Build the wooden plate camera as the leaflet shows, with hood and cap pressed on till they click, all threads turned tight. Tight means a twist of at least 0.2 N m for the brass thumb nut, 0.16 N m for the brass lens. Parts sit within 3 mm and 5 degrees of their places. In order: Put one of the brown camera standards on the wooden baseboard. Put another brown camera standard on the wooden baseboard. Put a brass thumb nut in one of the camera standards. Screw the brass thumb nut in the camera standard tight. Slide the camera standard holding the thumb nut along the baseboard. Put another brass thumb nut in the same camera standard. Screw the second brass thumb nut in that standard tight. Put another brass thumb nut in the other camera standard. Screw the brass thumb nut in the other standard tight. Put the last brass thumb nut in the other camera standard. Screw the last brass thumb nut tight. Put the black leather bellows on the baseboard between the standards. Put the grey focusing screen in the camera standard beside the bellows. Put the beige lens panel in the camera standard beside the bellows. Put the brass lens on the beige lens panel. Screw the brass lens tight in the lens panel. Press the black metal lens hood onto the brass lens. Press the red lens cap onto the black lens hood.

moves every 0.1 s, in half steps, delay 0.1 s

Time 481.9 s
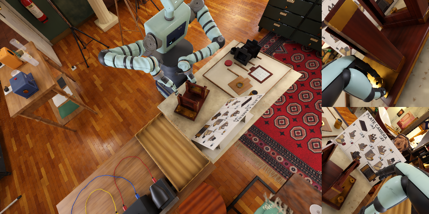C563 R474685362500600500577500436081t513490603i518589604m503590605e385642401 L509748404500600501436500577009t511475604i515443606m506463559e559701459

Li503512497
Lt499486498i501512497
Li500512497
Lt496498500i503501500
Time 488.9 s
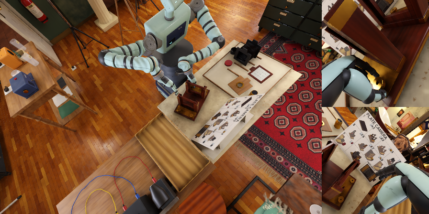C563 R474685362500600500577500436081t513490603i518589604m503590605e385642401 L509748404500600501436500577015t510479604i515438606m506463559e559701459

Lt501488498i501513499
Lt498489498i502512498
hold
Lt498490497i503510497
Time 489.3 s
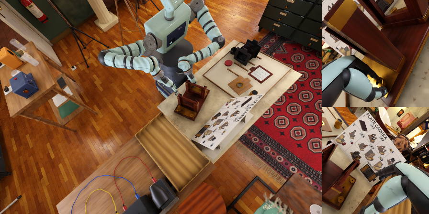C563 R474685362500600500577500436081t513490603i518589604m503590605e385642401 L509748404500600500436500577009t513475604i512443606m506463559e559701459

Lt497490497i504510497
Lt496489497i504511497
Lt496488497i504511497
Lt497487498i504512497
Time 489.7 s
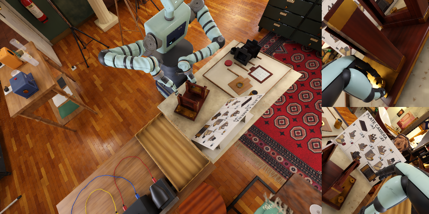C563 R474685362500600500577500436081t513490603i518589604m503590605e385642401 L509748404500600501436500577009t509475604i517443606m506463559e559701459

Lt498486498i503512497
Li501512497
Lt496496500i503502500
Lt496499499i504500500
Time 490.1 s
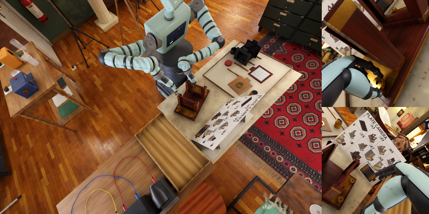C563 R474685362500600500577500436081t513490603i518589604m503590605e385642401 L509748404500600501436500577004t502472604i523447605m506463559e559701459

Lt495501499i505498500
Lt498502499i501496500
Lt504506500i495493500
Lt512507500i489493500
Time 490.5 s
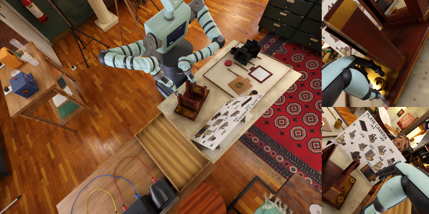C563 R474685362500600500577500436081t513490603i518589604m503590605e385642401 L509748404500600501436500577006t498473604i527444605m506463559e559701459

Lt515506500i486495500
Lt512502500i490499500
Lt506496499i495505499
Lt502490499i500511499
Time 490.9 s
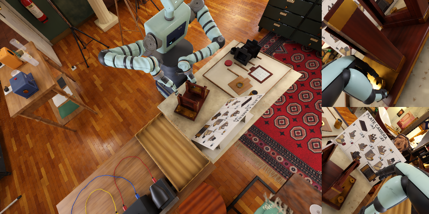C563 R474685362500600500577500436081t513490603i518589604m503590605e385642401 L509748404500600501436500577015t512479604i514438606m506463559e559701459

Lt500488498i501512498
Lt498490498
Lt497490498i502510498
Lt497490498i504510498
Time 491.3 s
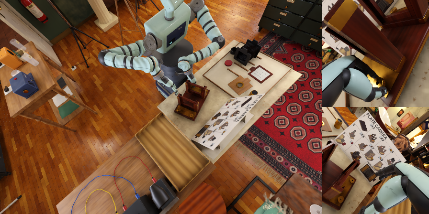C563 R474685362500600500577500436081t513490603i518589604m503590605e385642401 L509748404500600500436500577009t514475604i512443605m506463559e559701459

L500498503t496489497i504511497
Lt496488497i504511497
Lt496487497i504512497
Li504512498
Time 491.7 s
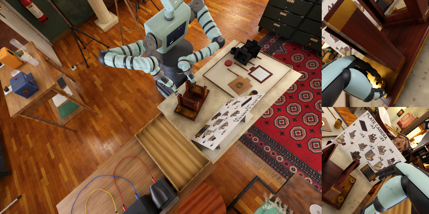C563 R474685362500600500577500436081t513490603i518589604m503590605e385642401 L509748404500600500436500577008t508474604i517444606m506463559e559701459

Lt499486498i502512497
Li500512497
Lt496498500i503501500
Lt495501500i504498500
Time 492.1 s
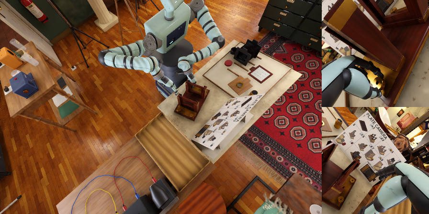C563 R474685362500600500577500436081t513490603i518589604m503590605e385642401 L509748404500600501436500577003t501471604i524448605m506463559e559701459

Li503496500
Lt502505500i498494500
Lt510507500i492493500
Lt515507500i486494500
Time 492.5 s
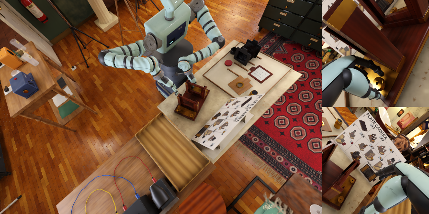C563 R474685362500600500577500436081t513490603i518589604m503590605e385642401 L509748404500600501436500577008t499474605i525443606m506463559e559702459

Lt514504499i488497500
Lt508498499i493502500
Lt503492498i498509499
Lt501488498i501513498
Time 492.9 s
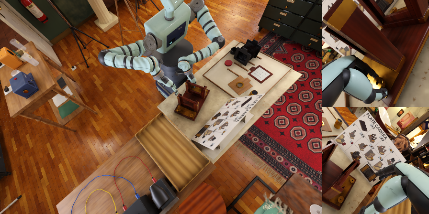C563 R474685362500600500577500436081t513490603i518589604m503590605e385642401 L509748404500600501436500577013t514477604i512440606m506463559e559701459

Lt498490498
Li502511498
Lt497490498i503511498
Lt496490497i504511497
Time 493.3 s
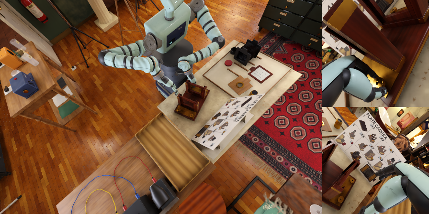C563 R474685362500600500577500436081t513490603i518589604m503590605e385642401 L509748404500600500436500577009t513475604i512442606m506463559e559701459

Lt496489498i505511497
Lt496488498i505512497
Lt497487498i504512497
Lt498486498i502512497
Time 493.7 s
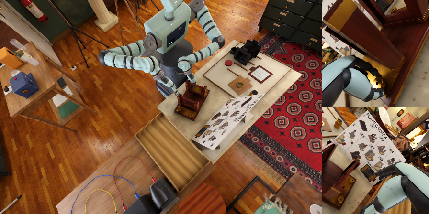C563 R474685362500600500577500436081t513490603i518589604m503590605e385642401 L509748404500600501436500577007t506474605i520444606m506463559e559701459

Li500512497
Lt497497500i503502500
Lt496500500i504499500
Lt496502500i504497500
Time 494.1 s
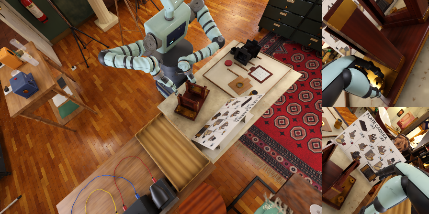C563 R474685362500600500577500436081t513490603i518589604m503590605e385642401 L509748404500600501436500577003t500471605i525447606m506463559e559701459

Lt500503500i501495500
Lt506506500i494493500
Lt513507500i488493500
Lt515506499i486495500
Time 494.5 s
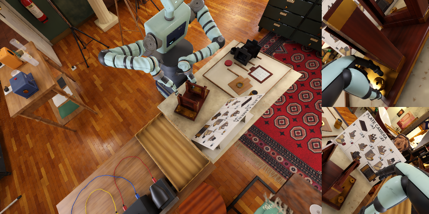C563 R474685362500600500577500436081t513490603i518589604m503590605e385642401 L509748404500600501436500577010t502475605i524441606m506463559e559701459

Lt511501499i491500500
Lt505495498i496507499
Lt501489498i500512498
Lt500488498i501512498
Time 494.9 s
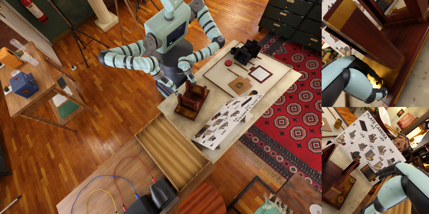C563 R474685362500600500577500436081t513490603i518589604m503590605e385642401 L509748404500600501436500577013t514477604i513440606m506463559e559701459

Lt498490498
Lt497491498i502510498
Lt496490498i503511498
Lt496490497i504511497
Lt495489497i504511497
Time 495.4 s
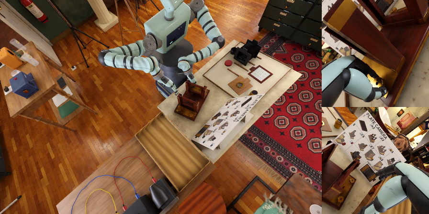C563 R474685362500600500577500436081t513490603i518589604m503590605e385642401 L509748404500600500436500577009t513475604i513443606m506463559e559701459

Lt496488497i504512497
Lt496487498i503512497
Lt498487498i502512497
Lt500487498
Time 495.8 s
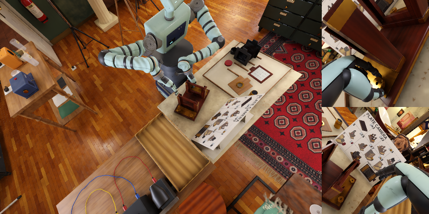C563 R474685362500600500577500436081t513490603i518589604m503590605e385642401 L509748404500600501436500577007t506474604i520445606m506463559e559701459

Lt495499500i503500500
Lt494502499i504497500
Lt497503499i503496500
Lt503505500i497494500
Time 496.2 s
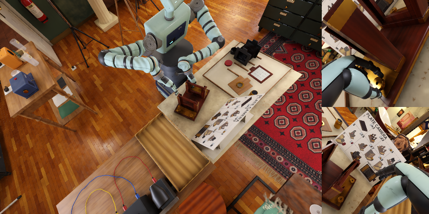C563 R474685362500600500577500436081t513490603i518589604m503590605e385642401 L509748404500600501436500577005t500473605i525446605m506463559e559701459

Lt510506500i490494500
Lt514505500i487495500
Lt512502500i490499500
Lt507497499i495504499
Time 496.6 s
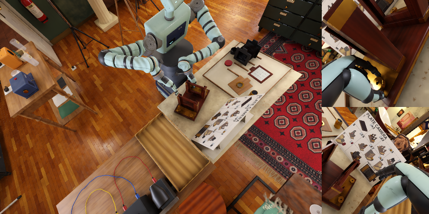C563 R474685362500600500577500436081t513490603i518589604m503590605e385642401 L509748404500600501436500577014t508478604i517439606m506463559e559701459

Lt502491498i499510499
Lt500487498i501513499
Lt498490498i502511498
hold
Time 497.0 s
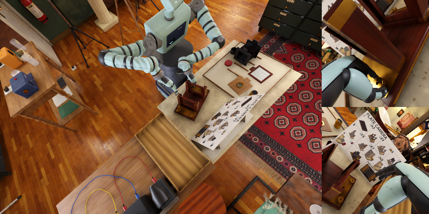C563 R474685362500600500577500436081t513490603i518589604m503590605e385642401 L509748404500600501436500577010t514475604i512442605m506463559e559701459

Lt498491498
hold
Lt497490498i502510498
Li503510497
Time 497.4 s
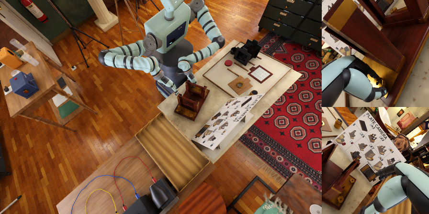C563 R474685362500600500577500436081t513490603i518589604m503590605e385642401 L509748404500600500436500577009t513475604i513443606m506463559e559701459

hold
Lt498490497
Li502510498
Lt499500499i502499500
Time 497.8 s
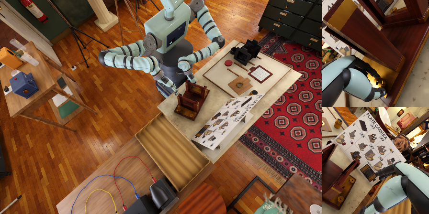C563 R474685362500600500577500436081t513490603i518589604m503590605e385642401 L509748404500600501436500577009t510475605i515443605m506463559e559701459

Lt499504500i502496500
Lt499504500i501496500
Lt501503500i499497500
Lt503502500i496498500
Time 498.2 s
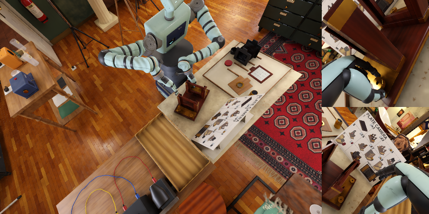C563 R474685362500600500577500436081t513490603i518589604m503590605e385642401 L509748404500600501436500577013t508477604i518440605m506463559e559701459

Lt505501500i494499500
Lt505501500i495499500
Lt504497500i498503500
Lt502492499i500508499
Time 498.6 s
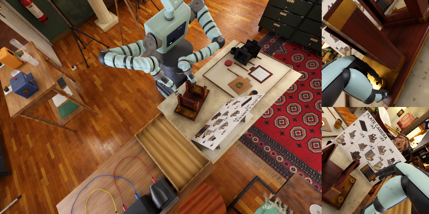C563 R474685362500600500577500436081t513490603i518589604m503590605e385642401 L509748404500600501436500577016t513479604i513438606m506463559e559701459

Lt501488498i502512498
Lt498489498i502512498
hold
hold
hold
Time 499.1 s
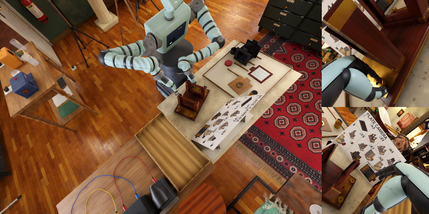C563 R474685362500600500577500436081t513490603i518589604m503590605e385642401 L509748404500600500436500577009t514475604i513442606m506463559e559701459

Lt498491497
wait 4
Lt499500500i500501500
Lt499503500i500498500
Lt499505500i500496500
hold
Lt501502500
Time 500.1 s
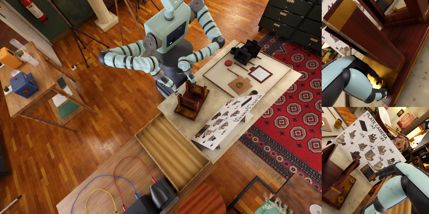C563 R474685362500600500577500436081t513490603i518589604m503590605e385642401 L509748404500600501436500577014t512478604i513440606m506463559e559701459

Lt502501500i499499500
hold
Lt502498500i499501500
Lt501494499i500506499
Lt500489498i501511498
Lt500488498i502513498
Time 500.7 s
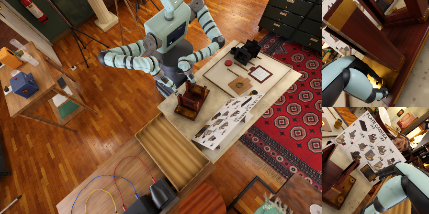C563 R474685362500600500577500436081t513490603i518589604m503590605e385642401 L509748404500600501436500577012t515476604i512441605m506463559e559701459

Lt498490498
hold
hold
Lt498491498
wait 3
Lt498491497
hold
Lt500493498i500508498
